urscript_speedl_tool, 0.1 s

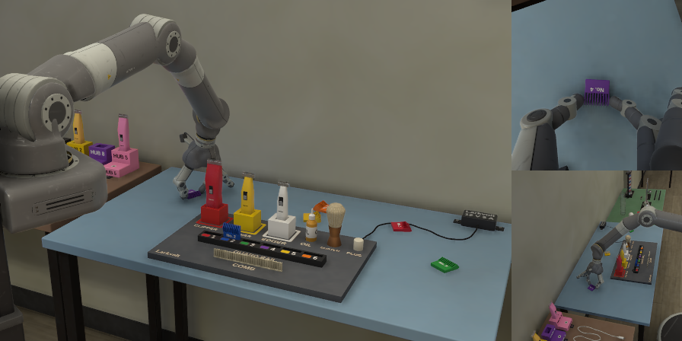R -189 707 1814, -23 94 25, 74 0 67, 44, tips 0 -35 176, 30 124 158, 0 32 178, -30 121 160. Base. Camera 732, 0 33 94, 100 0 0

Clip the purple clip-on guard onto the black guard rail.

speedl(in_tool([0.000, 0.000, 0.000, 0.00, 0.00, 0.00]), a=5)
rq_move(186)
set_thumb([0.000, 0.018, 0.000])
set_index([0.000, -0.006, 0.011])
set_middle([0.000, -0.019, -0.002])
set_ring([0.000, 0.000, 0.000])
set_base([0.000, 0.000, 0.00])
